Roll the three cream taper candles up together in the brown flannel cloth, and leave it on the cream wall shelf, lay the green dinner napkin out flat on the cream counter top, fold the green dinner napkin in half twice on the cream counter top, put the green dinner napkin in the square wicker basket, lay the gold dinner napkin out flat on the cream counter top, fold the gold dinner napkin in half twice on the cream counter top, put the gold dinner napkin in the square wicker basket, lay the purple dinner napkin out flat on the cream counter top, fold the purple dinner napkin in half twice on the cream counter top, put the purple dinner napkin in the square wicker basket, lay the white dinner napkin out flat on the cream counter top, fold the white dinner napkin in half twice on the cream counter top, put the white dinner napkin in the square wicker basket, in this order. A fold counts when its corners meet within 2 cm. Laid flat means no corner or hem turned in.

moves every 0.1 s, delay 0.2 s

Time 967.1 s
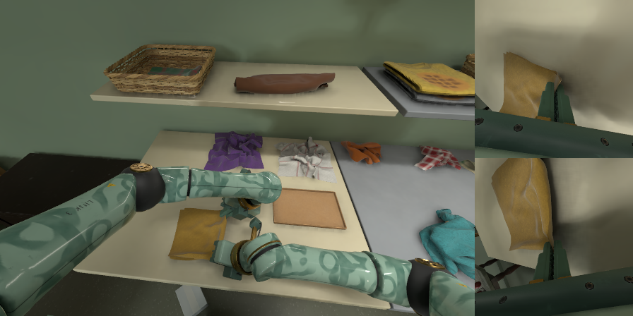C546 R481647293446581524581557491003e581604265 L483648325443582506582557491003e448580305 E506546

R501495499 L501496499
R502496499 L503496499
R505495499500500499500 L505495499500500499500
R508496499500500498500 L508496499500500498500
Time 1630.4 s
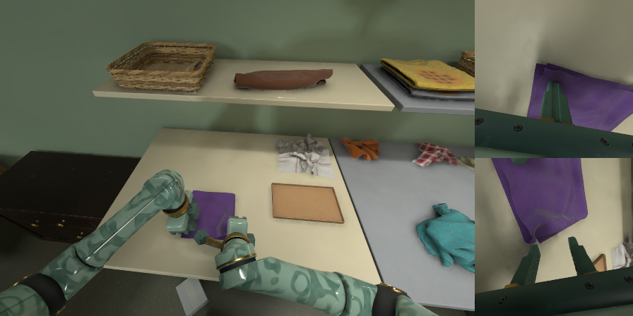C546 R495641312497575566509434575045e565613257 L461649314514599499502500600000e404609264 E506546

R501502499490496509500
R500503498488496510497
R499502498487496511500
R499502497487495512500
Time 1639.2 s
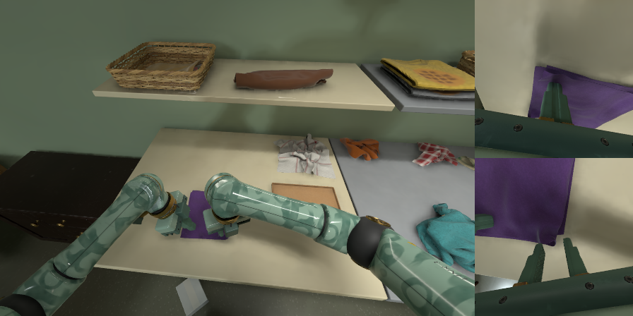C546 R490640309499600507596500526030e559594283 L460648314537593499503500600000e399610256 E506546

R500500500500514500500
R500500500500513500500
R500500499500512500497
R500500499500511500500
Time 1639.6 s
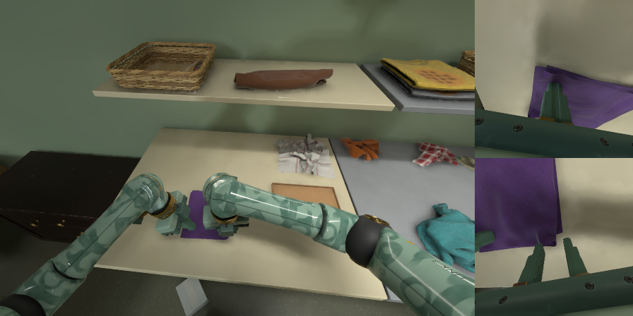C546 R490640309500600507600500503030e558594283 L460648314537593499503500600000e399610256 E506546

R500499500500509500500
hold
hold
R500500499
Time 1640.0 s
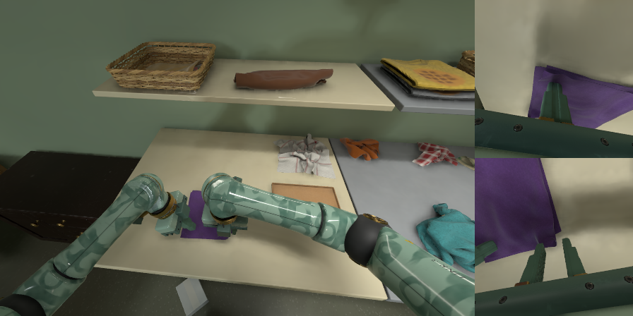C546 R490640309501600507599500489027e557593283 L460648314537593499503500600000e399610256 E506546

hold
R500500500500501500500
R501501501500505500500
R502502501500509500500
R503503501500511500500
R503504501500511500500
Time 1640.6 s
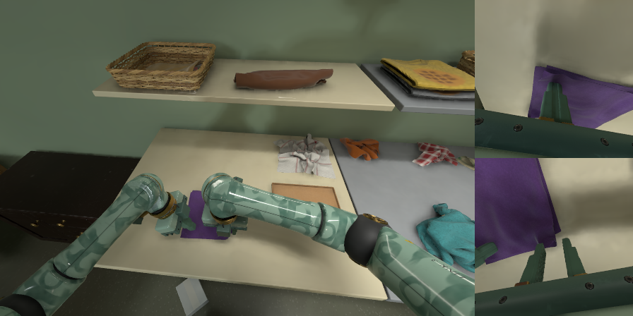C546 R490640309501600507599500485027e557593283 L460648314537593499503500600000e399610256 E506546

R501505501500507500500
R500506500e499506495
R500507500
R500507500
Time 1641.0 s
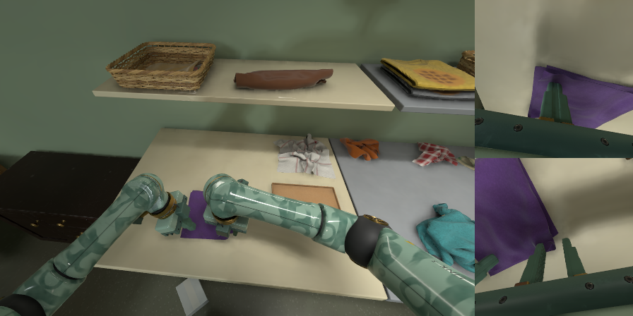C546 R491642310502600506596500471027e558594283 L460648314537593499503500600000e399610256 E506546

R500508500
R500507499
R500505499
R500504500
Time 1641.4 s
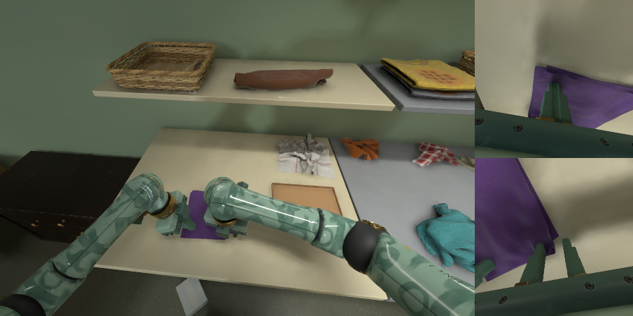C546 R491646310502600506596499471027e557596281 L460648314537593499503500600000e399610256 E506546

hold
hold
hold
hold
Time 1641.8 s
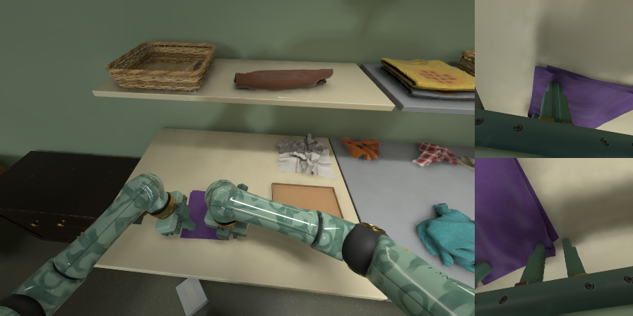C546 R491647310502600507596500471027e557597280 L460648314537593499503500600000e399610256 E506546

R500500500500500500494
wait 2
R500499499
R500499499500500500496
hold
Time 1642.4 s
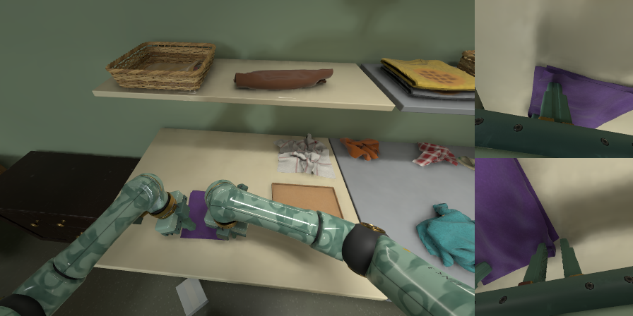C546 R491647310502600507596500471021e557597280 L460648314537593499503500600000e399610256 E506546

R500500499500500500496
hold
hold
R500500500500500500496
